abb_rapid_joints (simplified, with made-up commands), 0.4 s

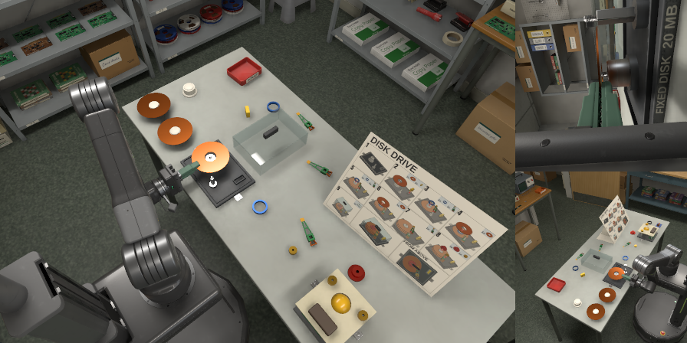R joints -75 71 131 -103 95 -68, 336 261 60, 100 -1 0, 0 0 -100, 1. Torso joints 492. Base. Camera 81 -389 1100, 33 41 -85, 79 -62 1
MoveAbsJ [-75.5,71.1,131.3,-103.0,95.3,-68.3], v10, fine, tool0;
g_MoveTo 1.3;
Set_torso [492.0];
Set_base [0.0,0.0,0.0];

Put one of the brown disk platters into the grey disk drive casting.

MoveAbsJ [-75.6,73.5,130.2,-102.7,95.6,-67.0], v40, fine, tool0;
g_MoveTo 0.0;
Set_base [-0.1,0.1,0.0];
